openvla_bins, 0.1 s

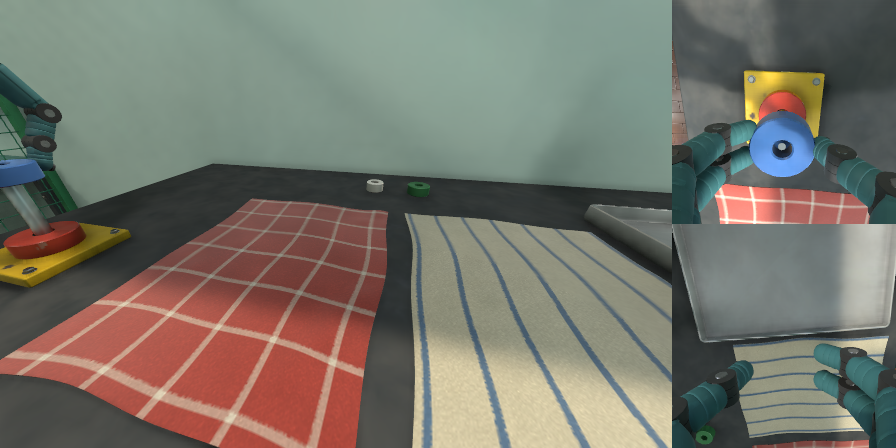R 378 -115 113, 0 88 47, -26 46 -85, 46, tips 0 -33 145, 12 31 147, -12 31 147. L -338 -61 224, 0 88 48, 25 -46 85, 41, tips 0 29 145, 12 -28 146, -12 -30 147. Base. Head 14 29. Camera 162, 0 -88 -48

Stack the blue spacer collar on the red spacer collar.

128 128 128 128 128 128 95 128 128 128 128 128 128 128 128 128 128 138 133 128 128 128 53 128 128 128 128 128 128 128 128 128 128 128 128 128 128
